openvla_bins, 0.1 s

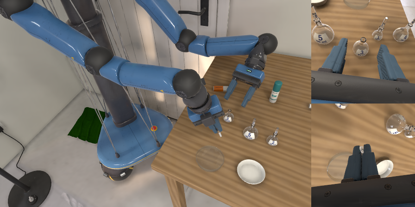R 198 77 723, 52 58 62, 85 -39 -34, 6. L 287 -13 799, -46 89 5, -74 -41 53, 55. Camera 693, -15 -67 -73

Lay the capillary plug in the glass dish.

124 139 126 103 111 117 0 133 117 126 128 129 128 236
